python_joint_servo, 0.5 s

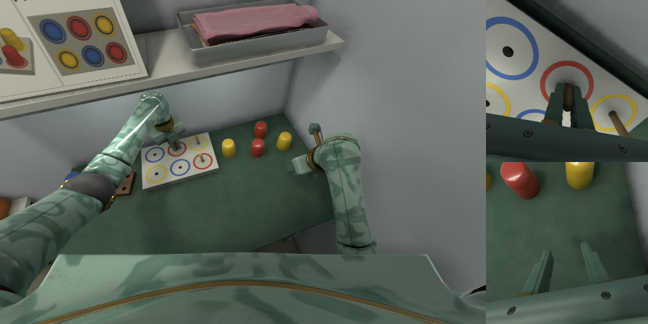R joints 7 6 -10 123 53 -123 37, 419 -180 101, 39 15 -91, 35 -94 0, 40. L joints 44 19 -28 66 70 -117 94, 543 268 42, 1 1 -100, 63 -77 0, 11. Torso joints 384. Base. Head 0 58. Camera 119 0 606, 53 0 -85, 0 -100 0
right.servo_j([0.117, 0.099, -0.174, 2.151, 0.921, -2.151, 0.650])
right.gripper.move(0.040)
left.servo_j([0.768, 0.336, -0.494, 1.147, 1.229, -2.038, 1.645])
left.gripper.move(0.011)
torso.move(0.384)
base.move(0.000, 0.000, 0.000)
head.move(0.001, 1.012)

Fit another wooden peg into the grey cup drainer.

right.servo_j([0.117, 0.099, -0.173, 2.151, 0.921, -2.152, 0.650])
left.servo_j([0.770, 0.333, -0.494, 1.141, 1.233, -2.045, 1.646])
left.gripper.move(0.028)
